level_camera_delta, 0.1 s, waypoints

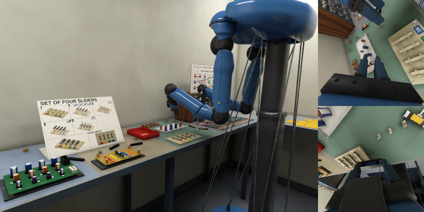R 285 301 1385, -16 93 -34, 89 29 37, 66. L 123 244 1333, 23 72 65, 4 67 -75, 22. Base. Camera 408, 0 15 99, 100 -2 0

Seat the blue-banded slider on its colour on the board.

R474497496488512495491 L505504498505509511499 B500501500
